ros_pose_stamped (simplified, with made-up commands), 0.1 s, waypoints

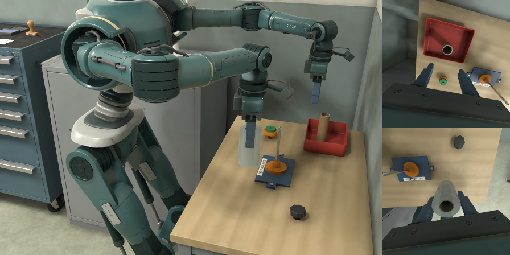R 429 -150 980, 1 0 -100, 18 -98 0, 55. L 569 221 968, 1 1 -100, 0 -100 -1, 60. Base. Camera 587 -1078 1469, -29 85 -44, 95 32 0
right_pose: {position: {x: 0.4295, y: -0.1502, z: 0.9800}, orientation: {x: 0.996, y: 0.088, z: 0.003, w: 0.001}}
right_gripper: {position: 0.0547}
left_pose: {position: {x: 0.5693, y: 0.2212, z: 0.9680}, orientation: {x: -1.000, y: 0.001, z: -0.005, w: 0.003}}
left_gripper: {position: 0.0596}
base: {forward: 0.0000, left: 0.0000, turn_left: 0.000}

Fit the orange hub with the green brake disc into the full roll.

right_pose: {position: {x: 0.4513, y: -0.0900, z: 1.0200}, orientation: {x: 0.996, y: 0.090, z: 0.001, w: -0.001}}
right_gripper: {position: 0.0502}
left_pose: {position: {x: 0.4998, y: 0.2083, z: 0.9480}, orientation: {x: -1.000, y: 0.000, z: 0.001, w: -0.005}}
base: {forward: 0.0003, left: 0.0005, turn_left: 0.001}
